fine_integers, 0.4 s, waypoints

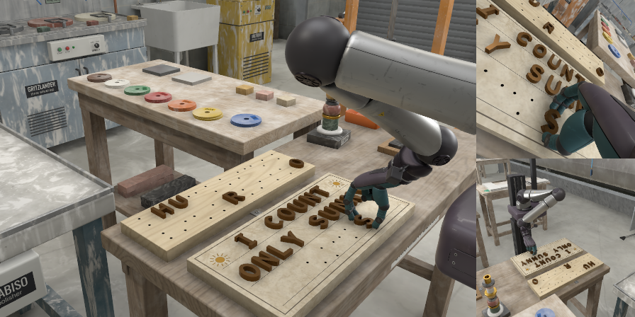R 394 -94 45, 0 0 -100, 100 6 0, 38, tips 15 19 124, 24 72 125, 6 72 125, -10 42 56, -22 42 51. Base. Camera -52 713 601, 66 -62 -43, -68 -73 1
39361,-9425,4476,21498,22902,25,3844,1529,1876,12425,2354,7234,12514,599,7208,12540,-1036,4185,5607,-2186,4189,5095,0,0,0

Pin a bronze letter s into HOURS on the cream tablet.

39362,-9330,4539,21494,22901,30,4115,1540,1654,12426,2365,7441,12509,599,7414,12540,-1033,4102,5604,-2114,4105,5158,-7,3,0
